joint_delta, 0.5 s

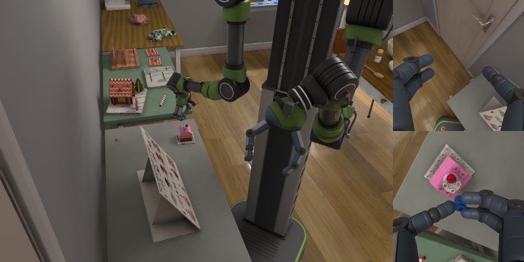R joints 100 -11 90 -33 -77 -91, -12 -514 873, 13 -1 -99, 99 -4 13, 6, tips 0 -12 129, 12 12 131, -12 10 130. L joints 0 20 129 40 -97 103, 619 149 1354, 71 0 -71, 6 -100 6, 71, tips 0 44 145, 12 -44 146, -12 -44 146. Torso joints 835. Base. Camera 1172 301 1843, -69 -42 -59, -53 85 0

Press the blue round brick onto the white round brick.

R513512449492533520494t500503499i500495498m500498499 Lt500500500i500500500m500500500 B500500500
